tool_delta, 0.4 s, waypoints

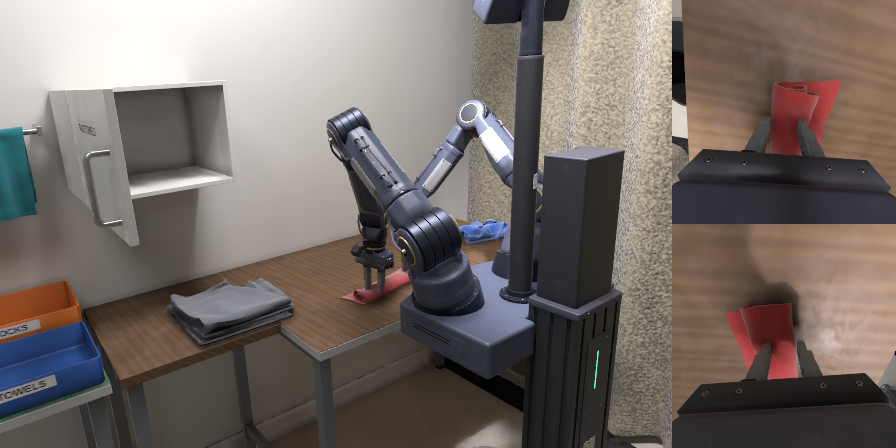R 208 626 1559, -4 100 4, 70 5 -71, 36. L 80 626 1430, -3 100 3, -71 -5 71, 39. Base. Camera 665, -2 28 96, 100 6 0

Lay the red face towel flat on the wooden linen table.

R500499514 L500501513500500500497 B500500500
